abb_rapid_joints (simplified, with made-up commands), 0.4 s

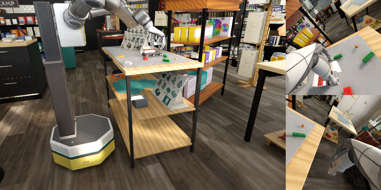R joints 70 98 -85 132 49 -56 83, 562 -429 989, -1 1 -100, 97 -26 -1, 4, tips 17 36 122, 18 65 124, 7 47 80, -10 43 71. L joints 100 20 -93 95 64 -84 116, 661 -115 995, 0 1 -100, -96 -28 0, 25, tips 15 -22 122, 17 -78 124, 7 -49 68, -11 -47 60. Torso joints 700. Base. Camera 91 -1541 1167, 29 88 -38, 95 -32 -2
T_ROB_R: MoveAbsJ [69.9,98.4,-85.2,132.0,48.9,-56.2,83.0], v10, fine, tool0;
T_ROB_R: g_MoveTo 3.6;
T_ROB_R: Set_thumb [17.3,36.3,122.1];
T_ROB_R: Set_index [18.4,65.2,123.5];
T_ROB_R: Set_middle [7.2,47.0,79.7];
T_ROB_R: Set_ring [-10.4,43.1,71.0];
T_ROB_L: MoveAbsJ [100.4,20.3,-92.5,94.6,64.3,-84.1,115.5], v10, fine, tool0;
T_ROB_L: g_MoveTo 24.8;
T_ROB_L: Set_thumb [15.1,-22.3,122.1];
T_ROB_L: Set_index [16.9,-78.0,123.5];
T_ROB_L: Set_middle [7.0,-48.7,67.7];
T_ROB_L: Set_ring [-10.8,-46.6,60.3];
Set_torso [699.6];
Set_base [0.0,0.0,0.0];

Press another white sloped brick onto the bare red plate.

T_ROB_R: MoveAbsJ [70.0,98.2,-85.2,132.2,48.9,-56.7,83.2], v150, fine, tool0;
T_ROB_R: g_MoveTo 3.8;
T_ROB_R: Set_thumb [16.9,36.2,122.2];
T_ROB_R: Set_index [18.3,65.0,123.2];
T_ROB_R: Set_middle [7.1,47.2,79.9];
T_ROB_R: Set_ring [-10.4,43.3,70.3];
T_ROB_L: MoveAbsJ [100.3,20.7,-92.5,95.0,64.2,-84.1,115.6], v80, fine, tool0;
T_ROB_L: g_MoveTo 9.6;
T_ROB_L: Set_thumb [16.0,-32.9,120.0];
T_ROB_L: Set_index [18.2,-67.4,120.1];
T_ROB_L: Set_middle [7.0,-48.1,67.9];
T_ROB_L: Set_ring [-10.8,-46.0,60.4];
Set_base [0.7,64.2,-3.3];
